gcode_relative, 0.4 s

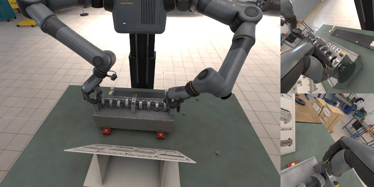R 450 -194 194, 1 1 -100, 54 -84 0, 5, tips 16 35 123, 24 57 123, 6 57 123, -13 41 61. L 448 196 193, 0 -1 -100, 30 95 0, 5, tips 17 -36 123, 24 -58 124, 6 -57 124, -13 -40 60. Base. Camera 912 87 704, -72 -8 -69, -9 100 -2

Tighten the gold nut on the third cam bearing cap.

T1 G91 G1 X0.5 Y-1.8 Z0.1 A0.3 B0.4 C-44.6 S0.0
T1 M100 (thumb) 0.2 1.1 -0.2
T1 M100 (middle) 0.0 -1.3 -0.1
T1 M100 (ring) -0.1 0.5 -2.8
T2 G91 G1 X1.0 Y0.4 Z0.6 A0.0 B0.3 C-46.6 S0.0
T2 M100 (thumb) -0.3 -1.0 -0.5
T2 M100 (index) 0.0 2.1 0.1
T2 M100 (middle) 0.0 1.1 -0.2
T2 M100 (ring) 0.0 -0.5 -0.9
